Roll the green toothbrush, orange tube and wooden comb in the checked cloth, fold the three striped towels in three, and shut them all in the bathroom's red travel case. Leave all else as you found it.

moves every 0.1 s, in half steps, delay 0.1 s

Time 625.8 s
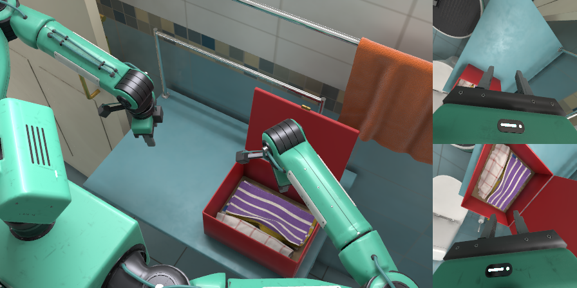C555 R538759406508599512475490596039e575715316 L454763445507599512502487599050e369688477

R497450516496472498500
R500448520496470498500
R503450523496470498500
R505452528496470498500
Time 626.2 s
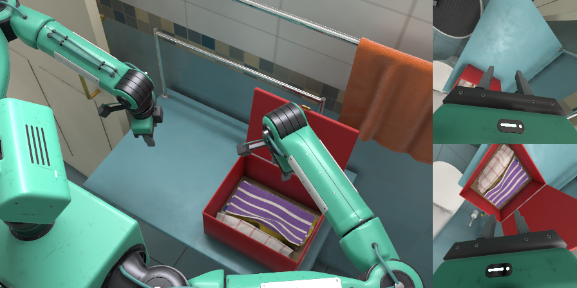C555 R538750409507599511456493590042e574710321 L454763445507599512502487599050e369688477

R506454531495470496500
R508456532497470497500
R509458535496470498500
R513458543496468498500
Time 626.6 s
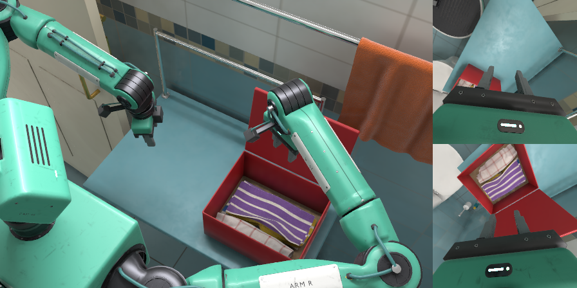C555 R540740416506599509437497577042e573707328 L454763445507599512502487599050e369688477

R519458550496466498500
R523462556496466498500
R526468560496470498500
R527478561498480499500e482480554
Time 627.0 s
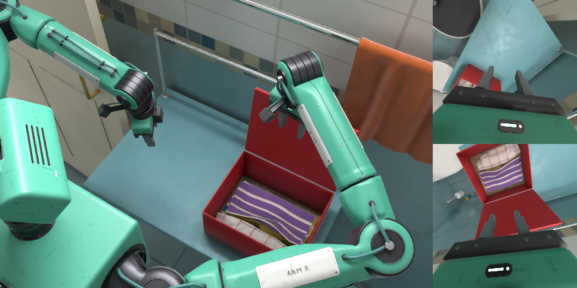C555 R544731427504600507419499559042e571703339 L454763445507599512502487599050e369688477

R528488559498490499500e482484549
R526502549e485498544
R521514540
R517518530
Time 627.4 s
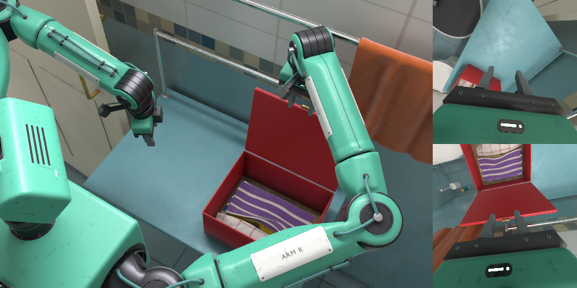C555 R551729440503600505414500551042e568700349 L454763445507599512502487599050e369688477

R511512520503500499500
R504506511
hold
hold
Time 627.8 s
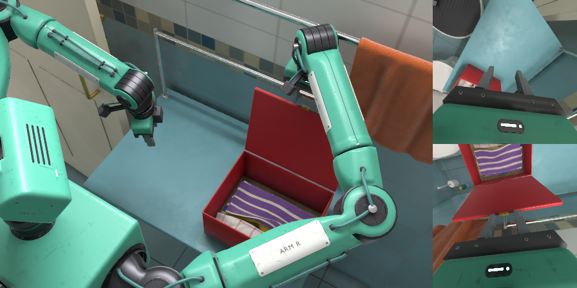C555 R553732445504600506414500551042e566702353 L454763445507599512502487599050e369688477

hold
hold
R497502497
R497506497
R497508497
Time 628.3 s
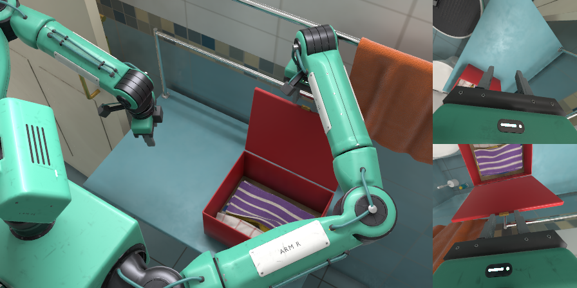C555 R553733445504600506414500551042e567702352 L454763445507599512502488599050e369688477

R497508497500500500496
R497508497
R497506497
hold
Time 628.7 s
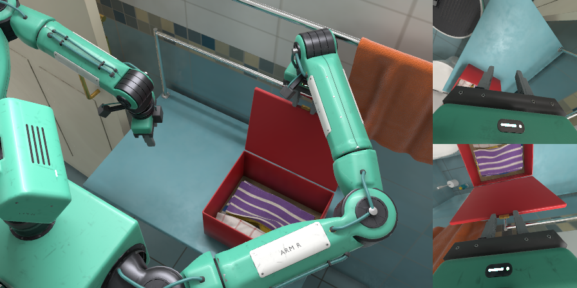C555 R553735444504600506414500551038e567703352 L454763445507599512502488599050e369688477

hold
R498498499
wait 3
R496500498
R496502498
R498504499
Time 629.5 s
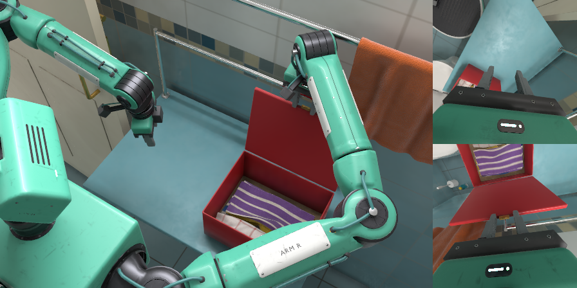C555 R553736444504600506414500551038e567703352 L454763445507599512502487599050e369688477

R498504499
R498506499500500500497
R498506499500500500497
R496498498
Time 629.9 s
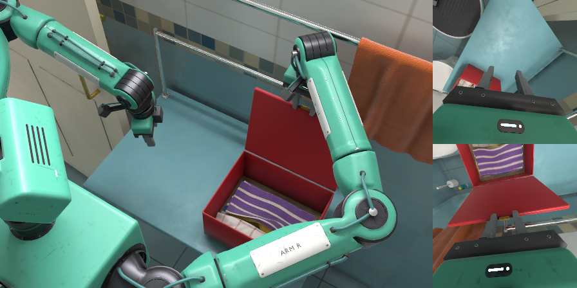C555 R553737445504600506414500551035e567704352 L454763445507599512502487599050e369688477

hold
hold
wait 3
R499498497500500500495
hold
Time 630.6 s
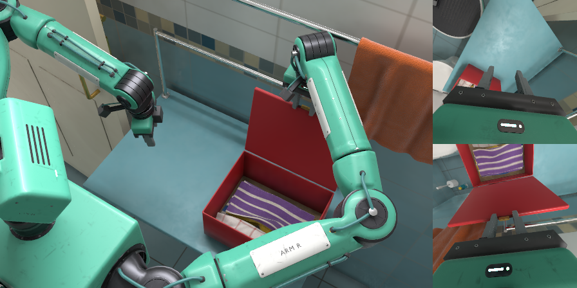C555 R553737445504600506414500551033e567704352 L454763445507599512502488599050e369688477

R496496498500500500493
R496496498
R496496498500500500493
hold
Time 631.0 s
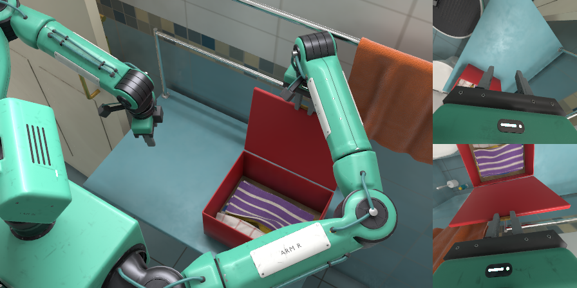C555 R553737444504600506414500551024e567704352 L454763445507599512502487599050e369688477

hold
R496496498500500500504
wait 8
R490492489500500500492
R484490477
R479490464
R474490455
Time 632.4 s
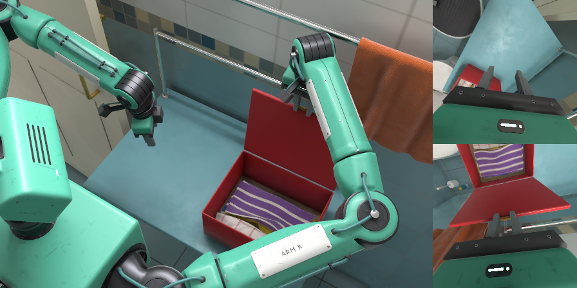C555 R552736443504600506414500551024e568704350 L454763445507599512502488599050e369688477

R472490455
R472492455
R471494456
R472498455
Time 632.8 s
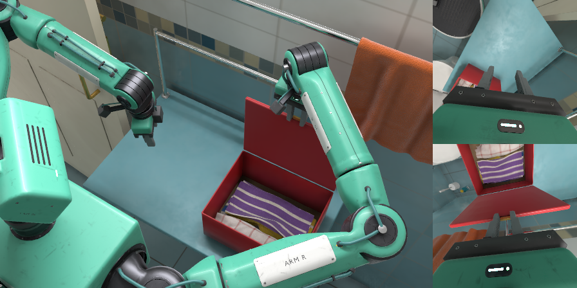C555 R547735433504600506414500551024e570704343 L454763445507599512502488599050e369688477

R472500455
R472502455
R472506455
R473508457
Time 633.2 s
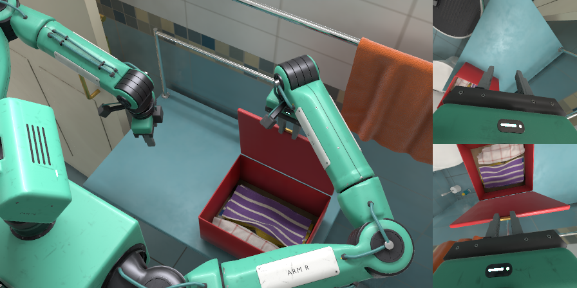C555 R541736424504600506414500551024e572705337 L454763445507599512502488599050e369688477

R473512457
R473516457
R474520460
R476524461
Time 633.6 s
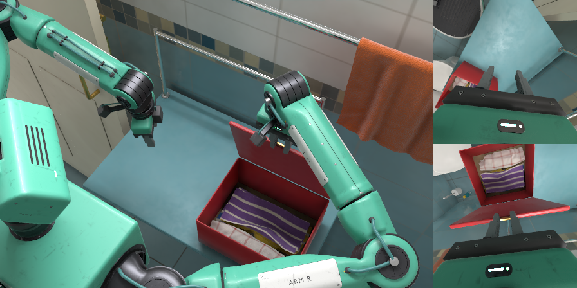C555 R536738415504600507414500551024e573707330 L454763444507599512502487599050e369688477

R476528461e504506471
R475532462
R478534466
R479536469
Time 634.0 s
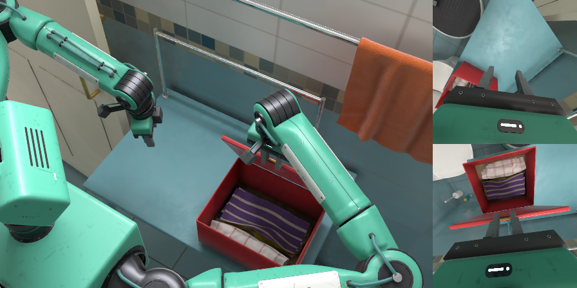C555 R531742406504600507414500551024e574708324 L454763444507599512502487599050e369689477

R482538472
R485536476
R489526482
R491518487
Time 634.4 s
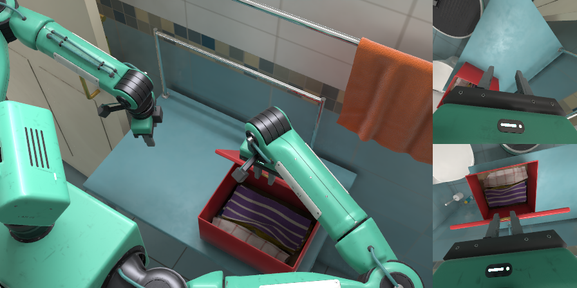C555 R527748400504600507414500551024e574710319 L454763445507599512502488599050e369689477

R494510493
hold
hold
R495508496500500500500
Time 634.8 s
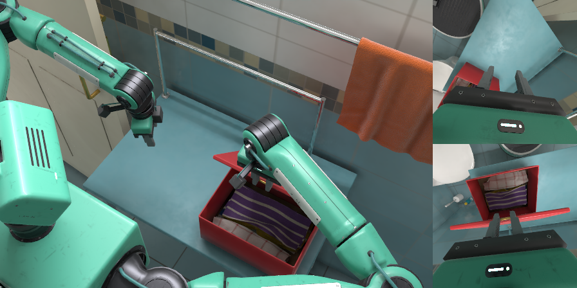C555 R526750398504600506414500551024e574711318 L454762445507599512502487599050e369688477

R492516490
R488522483502500501500
R487528481
R486532478502500501500
